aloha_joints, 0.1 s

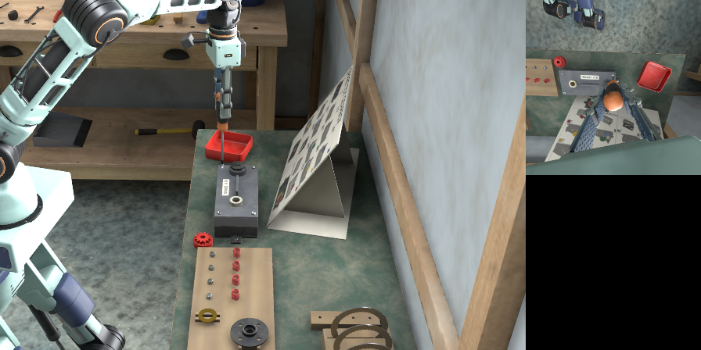R joints -15 36 50 79 -27 78 -145, 401 393 242, 0 -1 -100, -50 86 -1, 32. Torso joints 367. Base. Camera 799 -1054 1051, -16 81 -56, 98 22 3
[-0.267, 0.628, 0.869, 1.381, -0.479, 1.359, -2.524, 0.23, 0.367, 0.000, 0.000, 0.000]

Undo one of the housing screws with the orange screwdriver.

[-0.292, 0.609, 0.827, 1.360, -0.443, 1.373, -2.350, 0.00, 0.366, 0.000, 0.000, 0.000]
